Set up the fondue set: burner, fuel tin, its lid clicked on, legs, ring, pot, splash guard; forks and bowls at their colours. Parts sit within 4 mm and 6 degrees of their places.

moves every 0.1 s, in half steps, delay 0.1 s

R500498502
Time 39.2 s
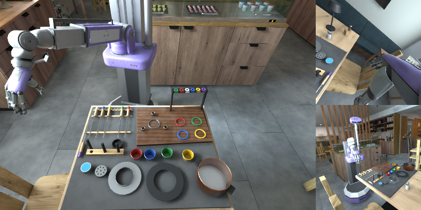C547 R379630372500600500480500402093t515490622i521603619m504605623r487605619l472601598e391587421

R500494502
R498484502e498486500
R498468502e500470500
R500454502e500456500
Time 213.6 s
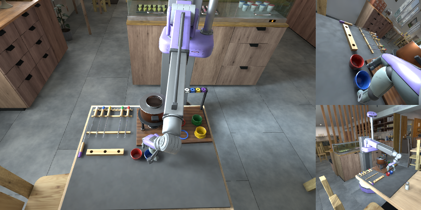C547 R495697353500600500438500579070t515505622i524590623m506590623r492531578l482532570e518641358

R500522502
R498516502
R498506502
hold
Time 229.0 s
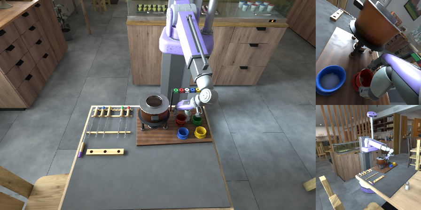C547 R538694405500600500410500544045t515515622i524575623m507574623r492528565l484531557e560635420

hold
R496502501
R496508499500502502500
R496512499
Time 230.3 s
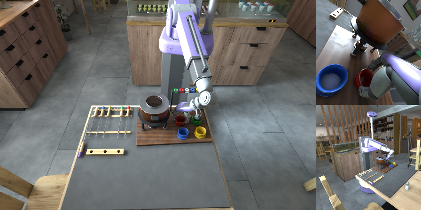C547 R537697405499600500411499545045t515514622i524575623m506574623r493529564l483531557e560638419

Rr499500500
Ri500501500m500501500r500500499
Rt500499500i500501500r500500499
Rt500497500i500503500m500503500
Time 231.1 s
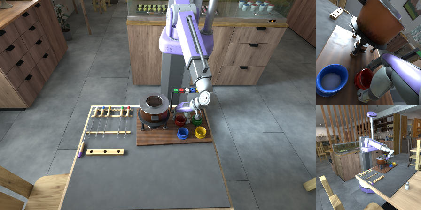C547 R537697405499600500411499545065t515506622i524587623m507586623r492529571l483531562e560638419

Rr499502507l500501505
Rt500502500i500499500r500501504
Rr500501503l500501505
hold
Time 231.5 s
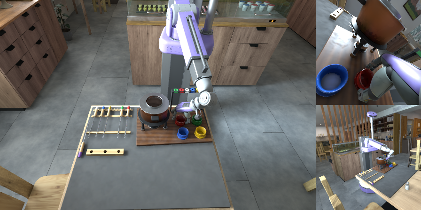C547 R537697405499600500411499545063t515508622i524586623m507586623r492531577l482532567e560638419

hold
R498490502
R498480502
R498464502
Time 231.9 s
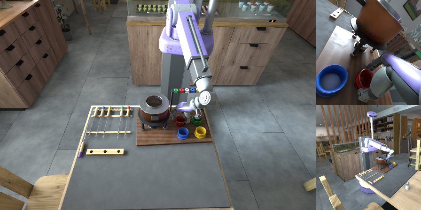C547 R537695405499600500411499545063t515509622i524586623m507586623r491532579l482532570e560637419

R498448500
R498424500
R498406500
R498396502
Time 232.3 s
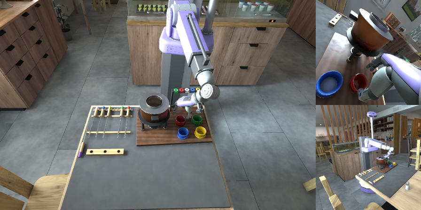C547 R537681405499600500411499545063t515509622i524586623m507586623r491532579l482532570e560625420

R498394502
R498396502
R498400502
R498412502
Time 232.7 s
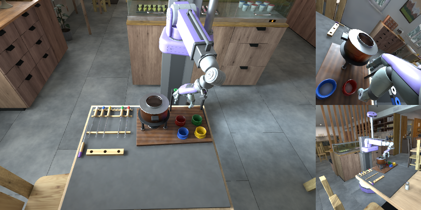C547 R537660405499600500411499545063t515509622i524586623m507586623r491532579l482532570e559607421

R498430500
R498448500
R498464500
R498480500
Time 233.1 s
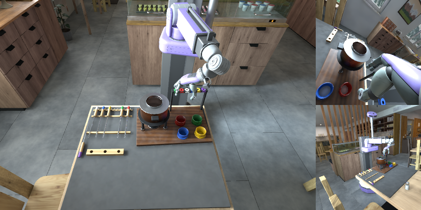C547 R537648405499600500411499545063t515509622i524586623m507586623r491532579l482532570e559598421

R498492502
R498498502
hold
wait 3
B500495500
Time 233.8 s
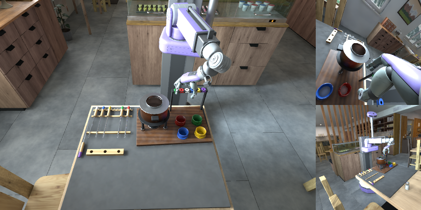C547 R537647405499600500411499545063t515509622i524586623m507586623r491532579l482532570e559597421

B499488500
B498479500
B497470500
B497462501
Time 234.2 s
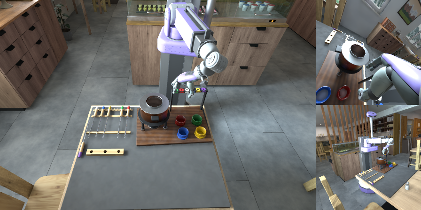C547 R531647407499600500411499545063t515509622i524586623m507586623r491532579l482532570e551597423

B497455501
B496448500
B495443500
B495438501
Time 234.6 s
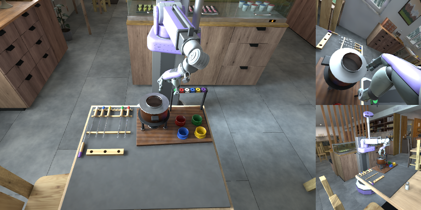C547 R511647413499600500411499545063t515509622i524586623m507586623r491532579l482532570e530597429

B495434501
B495432501
B495431500
B495430500
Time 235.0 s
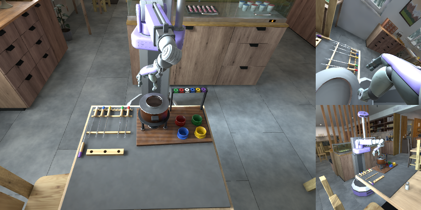C547 R483647420499600500410499545063t515509622i524586623m507586623r491532579l482532570e502597437

B495432501
B495434501
B495438501
B495441500
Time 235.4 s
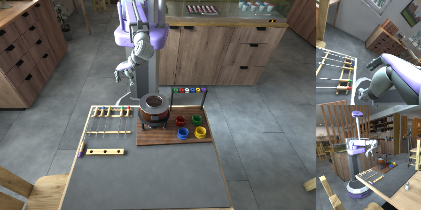C547 R455647428499600500410499544063t515509622i524586623m507586623r491532579l482532570e474597445

B496447500
B496453500
B497461501
B497469501
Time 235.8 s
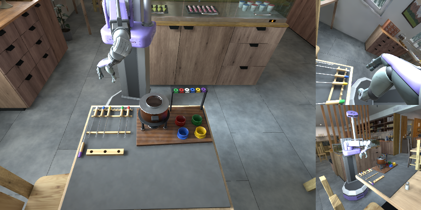C547 R433647435499600500410499544063t515509622i524586623m507586623r491532579l482532570e454597451

B498477500
B499485500
hold
hold
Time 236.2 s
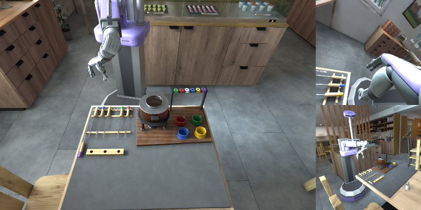C547 R425647437499600500410500544063t515509622i524586623m507586623r491532579l482532570e448597453

hold
hold
hold
R498496500500496500500t500501500m500498500
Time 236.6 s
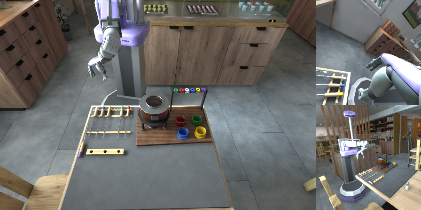C547 R426647437499600500410499544063t515509622i524586623m507586623r491532579l482532570e448597453

R498492498500490502500t500505500i500497500m500495500
R499490492500482502500t500508500i500493500m500491500
R500490486501476504500t500511500i500490500m500490500
R501490478501468506500i500491500m500489500
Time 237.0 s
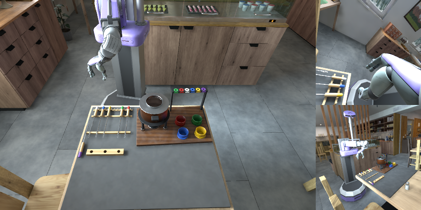C547 R426646435498600500407498536051t515514622i524581623m507580623r491532579l482532570e449597454

R502494473501464506500t500506500i500492500m500489500
R502498471501462506500t500504500i500493500m500494500
R502500471501460506500t500504500i500492500m500495500
R504502473501460506500
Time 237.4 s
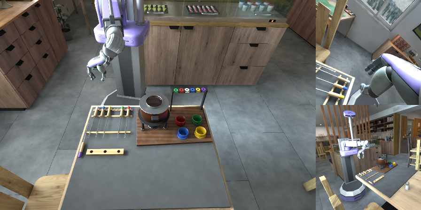C547 R426645430493600500401493511033t515522622i524571623m506569623r491532579l482532570e452597455

R506504473501460506500t500505500
R506506473501460506500t500503499i500498499m500499499
R506508473501462506500t500509497i499496499m500496498r500499497l501500499
R506508473499462506500t500502500i500501500m500501500r500500499l500500501
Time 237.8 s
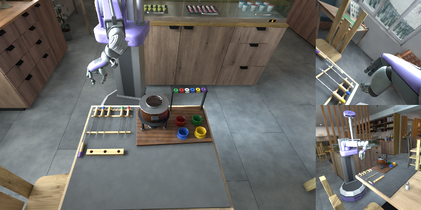C547 R428646424489599499402489482024t515527622i524565623m506566623r491532579l482532570e453599457

R508510474499460506500m500501501l500500501
R509510476501460506500m500502501
R509512476501460506500
R511512478501460506500
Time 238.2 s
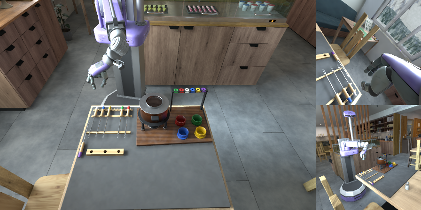C547 R429649418485599497412485456023t515528622i524567623m507566623r491532578l482532570e453602460

R511514480501460506500
R513516480501460506500
R515518480501462506500
R519518477501460506500
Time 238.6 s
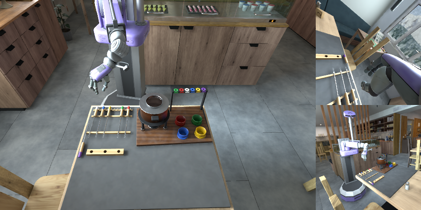C547 R432652413482598493429482432023t515528622i524567623m507566623r491532578l482532570e453606462

R519518477501460506500
R521518477501460504500
R521520479501460504500
R521520479501462504500
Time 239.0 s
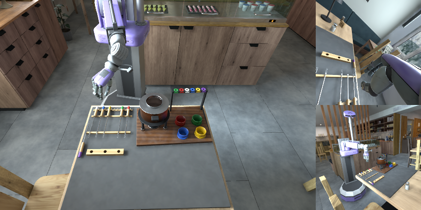C547 R437656408480597489451480415023t515528622i524567623m507566623r491532578l482532570e451610463

R521520481501462506500
R524520482501460506500
R524520484501460506500
R523520489501460504500
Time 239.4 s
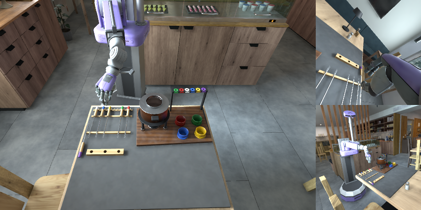C547 R442661403479596484478480405023t515528622i524567623m507566623r491532578l482532570e449614463

R521520491501462504500
R519520495501460504500
R520520497501460506500
R518520499501460506500
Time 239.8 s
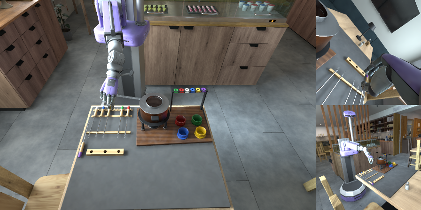C547 R447665401480596479507480402023t515528622i524567623m507566623r491532578l482532570e446617463

R518520501501462506500
R515518506503462504500
R514518510503462504500
R512518512503464506500
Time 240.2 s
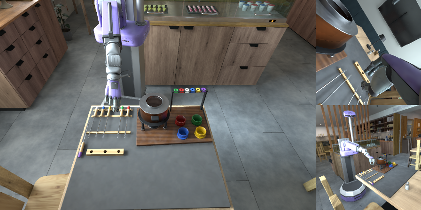C547 R451670401482595475534482408023t515528622i524567623m507566623r491532578l482532570e443620463

R512516514501464506500
R513516518501462506500
R511516521503462506500
R512518525503460506500
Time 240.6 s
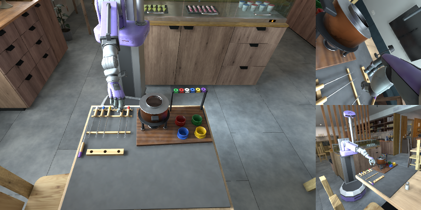C547 R454673404484595472557485419023t515528622i524567623m507566623r491532578l482532570e439623463

R512520528503460506500
R511520533501460506500
R511520535501460506500
R510520537503460506500
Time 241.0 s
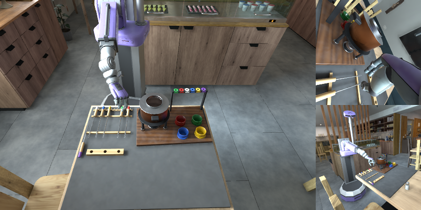C547 R457678410488594469578489438023t515528622i524567623m507566623r491532578l482532570e436625464

R508520537503460506500
R508520543503460506500
R509522547503460506500
R507524545503460506500
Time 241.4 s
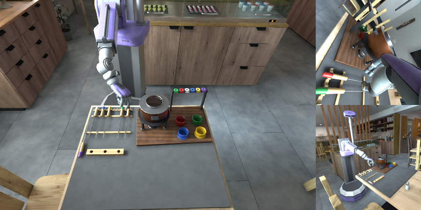C547 R459682418493594468593494463023t515528622i524567623m507566623r491532578l482532570e434628466

R506524540503460506500
R504522530503464506500
R503520518503470506500
R499516508503478504500
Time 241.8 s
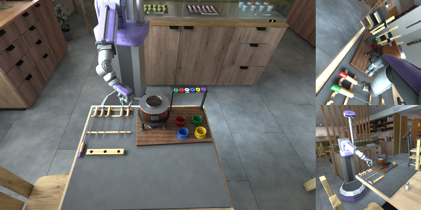C547 R461687426498595468599498489023t515528622i524567623m507566623r491532578l482532570e433631464

R499512504500484502500
R498506502500490502500
R498502502
hold
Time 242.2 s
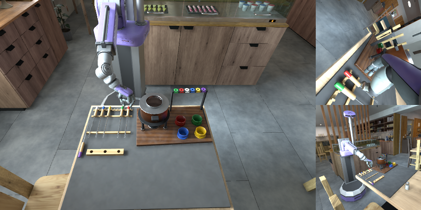C547 R461690426500595468600500499023t515528622i524567623m507566623r491532578l482532570e432632462

R498500502
hold
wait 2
R498522500
R498544500500498500500
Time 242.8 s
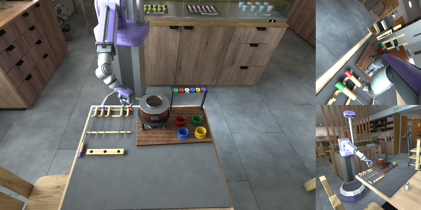C547 R461690426499595468600500499023t515528622i524567623m507566623r491532578l482532570e432634462

R498548500
R498540502
R498532502502500498500
R498526502
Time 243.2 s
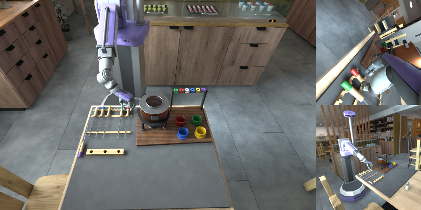C547 R461700426500595468600500500023t515528622i524567623m507566623r491532578l482532570e432642461

R498518500500500500500
R498514500
hold
hold
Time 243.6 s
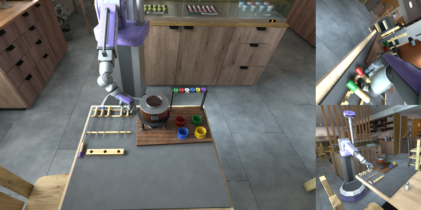C547 R461704426500595469600500500023t515528622i524567623m507566623r491532578l482532570e432644461

hold
Rt500503500i500497500m500498500
Rt500506500i500494500m500495500
Rt500506500i500494499m500495500
Rt500506500i500494499m500495500
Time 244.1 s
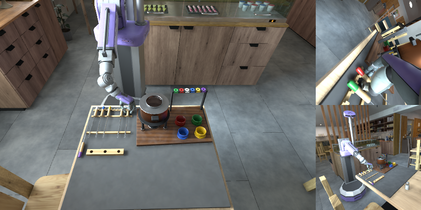C547 R461704426500595469600500500016t515532622i524563623m506563623r491532578l482532570e432644461

Rt500505500m500495500
Rt500501500i500503501m500499500
Rt501507497i499500500m500497498r500499499l501500499
Rt501514494i499496499m499494497r500499496l501499497
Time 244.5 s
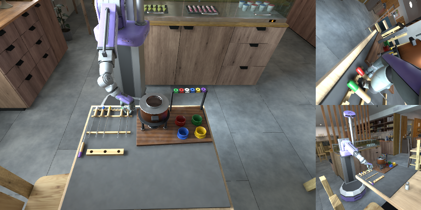C547 R461704426500595469600500500012t515534623i524562623m507561624r491532578l482532570e432644461

Rt502518492i499492498m499491496l502499496
Rm499490496r500499496l502499496
Rt502517493i499492498m499489495r500499496l502500496
Rr500499496l501499496
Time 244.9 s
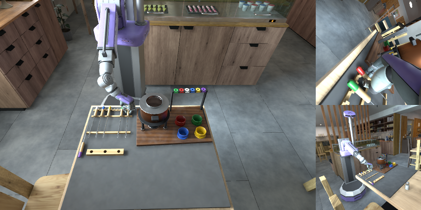C547 R461704426500595469600500500009t515536622i524560622m506560623r492531574l483531566e432644461

Rr500499496l501499496
Rm500490496r500499496l501499496
Ri499493498l501499502
Rl501500502
Rl501500503
